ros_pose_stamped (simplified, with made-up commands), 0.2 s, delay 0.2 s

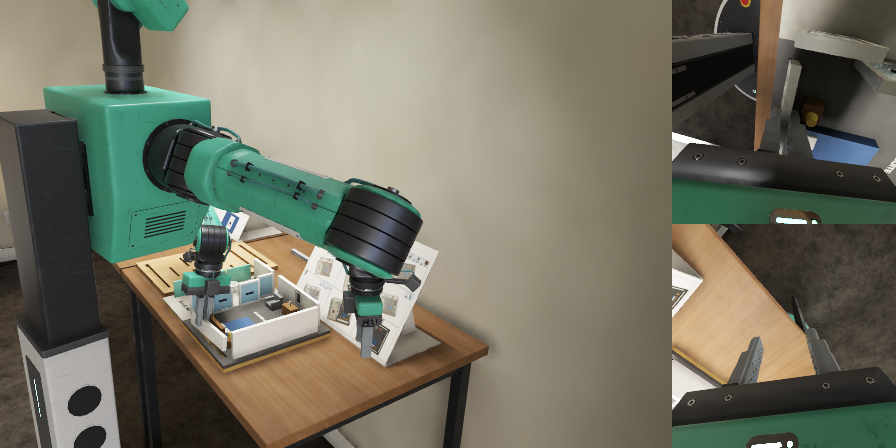R 321 -422 154, 0 0 -100, -61 -79 0, 52. L 212 31 52, -21 -7 -98, 97 -16 -20, 9. Base. Camera -410 -1091 757, 65 68 -33, 73 -68 3
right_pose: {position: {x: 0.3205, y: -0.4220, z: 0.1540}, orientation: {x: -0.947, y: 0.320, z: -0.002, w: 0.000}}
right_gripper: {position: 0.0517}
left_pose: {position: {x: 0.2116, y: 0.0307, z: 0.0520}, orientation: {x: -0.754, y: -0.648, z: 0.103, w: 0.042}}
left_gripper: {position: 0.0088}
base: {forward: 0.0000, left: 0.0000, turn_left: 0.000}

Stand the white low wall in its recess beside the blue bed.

right_pose: {position: {x: 0.3206, y: -0.4220, z: 0.1539}, orientation: {x: -0.947, y: 0.320, z: -0.002, w: 0.000}}
left_pose: {position: {x: 0.2092, y: 0.0330, z: 0.0471}, orientation: {x: -0.754, y: -0.656, z: 0.037, w: -0.012}}
left_gripper: {position: 0.0001}
